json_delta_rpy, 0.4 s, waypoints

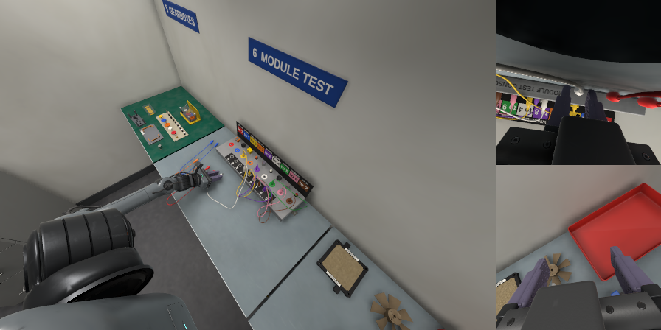R 453 -431 223, 68 -30 -67, -41 -91 0, 94. L 386 533 19, 86 -5 -50, 6 100 0, 25. Base. Head 50 55. Camera 206 56 800, 37 45 -82, 77 -64 0

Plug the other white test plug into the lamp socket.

{"left": {"position": {"x": 0.0, "y": 0.0, "z": 0.1}, "grip": 0.00}}
